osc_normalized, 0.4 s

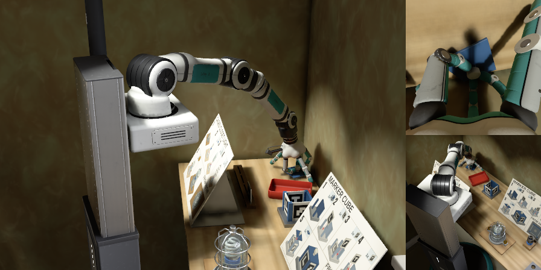R 739 311 22, 31 8 -95, 91 27 32, 22, tips 0 -20 132, 113 -37 129, 12 15 133, -11 15 133, -113 -37 129. Base. Camera -295 -1444 994, 31 87 -38, 94 -34 -2

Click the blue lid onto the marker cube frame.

[0.001, -0.001, 0.050, 0.000, 0.000, 0.000, 0.94, 0.000, 0.040, -0.027, -0.060, 0.021, 0.050, -0.025, -0.029, -0.027, 0.025, -0.030, -0.025, 0.054, 0.017, 0.046, 0.000, 0.000, 0.000]
